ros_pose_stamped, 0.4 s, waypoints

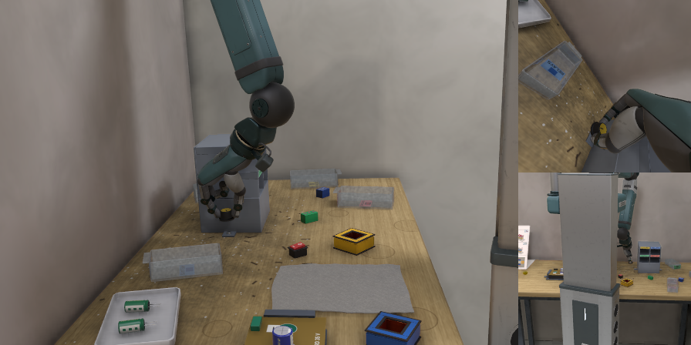R 432 -56 62, 5 -30 -95, 97 25 -3, 9, tips 15 30 124, 15 63 125, 7 45 63. Base. Camera -73 813 386, 43 -87 -24, -90 -43 -6
pose: {position: {x: 0.4322, y: -0.0562, z: 0.0625}, orientation: {x: 0.604, y: 0.782, z: -0.104, w: 0.112}}
gripper: {position: 0.0092}
thumb: {thumb_x: 0.0147, thumb_y: 0.0297, thumb_z: 0.1242}
index: {index_x: 0.0152, index_y: 0.0631, index_z: 0.1251}
middle: {middle_x: 0.0067, middle_y: 0.0447, middle_z: 0.0630}
base: {forward: 0.0000, left: 0.0000, turn_left: 0.000}

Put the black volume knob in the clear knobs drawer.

pose: {position: {x: 0.3755, y: -0.0644, z: 0.0858}, orientation: {x: 0.604, y: 0.782, z: -0.105, w: 0.113}}
gripper: {position: 0.0000}
thumb: {thumb_x: 0.0153, thumb_y: 0.0396, thumb_z: 0.1210}
index: {index_x: 0.0164, index_y: 0.0535, index_z: 0.1223}
middle: {middle_x: 0.0067, middle_y: 0.0448, middle_z: 0.0630}
